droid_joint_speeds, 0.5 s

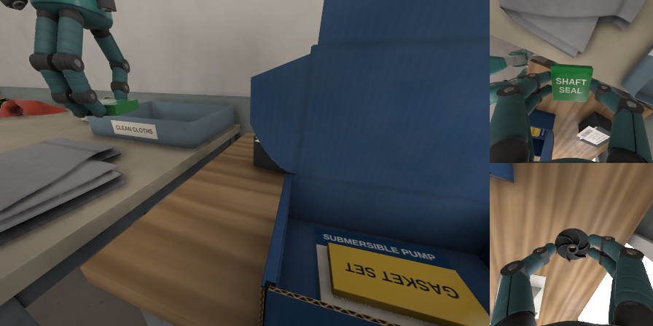R joints 87 94 -59 101 100 -90 32, 477 -409 163, 0 0 -100, 100 -5 0, 48, tips 0 -32 145, 12 33 146, -12 33 147. L joints 93 66 -53 110 -87 101 65, 471 190 163, 0 0 -100, 100 0 0, 53, tips 0 35 145, 12 -35 146, -12 -36 146. Torso joints 416. Base. Head -1 26. Camera 193 -2 198, 90 -1 -44, -2 -100 0

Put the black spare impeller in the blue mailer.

[0.01, -0.01, 0.01, 0.01, 0.00, -0.01, -0.01, 0.73, 0.000, 0.000, 0.000, 0.000, 0.000, 0.000, 0.000, 0.000, 0.000, 0.01, -0.04, -0.01, -0.02, -0.01, 0.00, -0.03, 0.69, 0.000, 0.000, 0.000, 0.000, 0.000, 0.000, 0.000, 0.000, 0.000, 0.000, 0.000, 0.000, 0.000, 0.00, 0.00]
